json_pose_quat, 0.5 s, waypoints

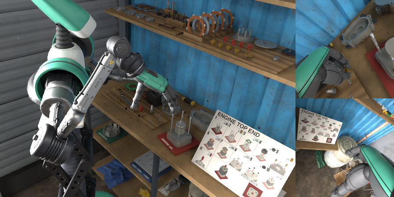R 316 -424 567, 0 0 -100, 100 1 0, 96, tips 15 -12 123, 21 106 124, 4 106 125, -13 107 122, -28 104 102. L 499 189 154, 0 2 -100, -90 -43 -1, 3, tips 15 -38 125, 24 -57 125, 6 -56 126, -10 -41 60, -22 -40 54. Base. Camera 194 -1149 1038, 12 84 -52, 99 -12 5
{"right": {"position": [0.316, -0.424, 0.567], "rotation": [0.002, -0.704, -0.710, -0.001], "gripper": 0.096, "thumb": [0.015, -0.012, 0.123], "index": [0.021, 0.106, 0.124], "middle": [0.004, 0.106, 0.125], "ring": [-0.013, 0.107, 0.122], "little": [-0.028, 0.104, 0.102]}, "left": {"position": [0.499, 0.189, 0.154], "rotation": [0.007, -0.846, 0.533, 0.005], "gripper": 0.003, "thumb": [0.015, -0.038, 0.125], "index": [0.024, -0.057, 0.125], "middle": [0.006, -0.056, 0.126], "ring": [-0.010, -0.041, 0.060], "little": [-0.022, -0.040, 0.054]}, "base": [0.000, 0.000, 0.000]}

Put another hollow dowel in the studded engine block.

{"right": {"position": [0.316, -0.423, 0.567], "rotation": [0.000, -0.707, -0.707, 0.000]}, "left": {"position": [0.563, 0.105, 0.215], "rotation": [0.006, -0.743, 0.669, 0.010], "gripper": 0.000, "thumb": [0.016, -0.045, 0.123], "index": [0.024, -0.054, 0.125], "middle": [0.006, -0.052, 0.124], "ring": [-0.010, -0.040, 0.060], "little": [-0.021, -0.040, 0.055]}, "base": [0.000, 0.000, -0.001]}
